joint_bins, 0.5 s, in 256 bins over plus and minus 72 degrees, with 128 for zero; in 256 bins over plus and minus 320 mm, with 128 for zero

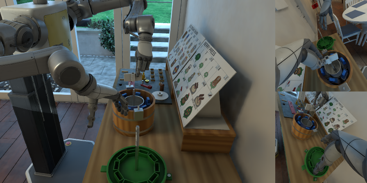R joints -11 89 12 131 97 -55 -11, 462 -409 1056, 0 0 -100, 68 73 0, 104, tips 9 -10 133, 25 112 135, 6 113 135, -11 113 131. L joints 97 42 -89 116 90 -36 26, 526 -97 1078, -17 -5 -98, -31 95 1, 0, tips 17 -41 134, 18 -58 135, 7 -48 68, -11 -47 60. Torso joints 773. Base. Camera 637 -931 1463, -11 86 -50, 99 14 2

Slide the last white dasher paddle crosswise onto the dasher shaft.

128 128 128 128 128 128 128 255 128 128 128 128 128 128 128 128 128 128 128 128 124 122 125 123 124 131 127 0 128 128 128 128 128 128 128 128 128 128 128 128 128 128 128 128
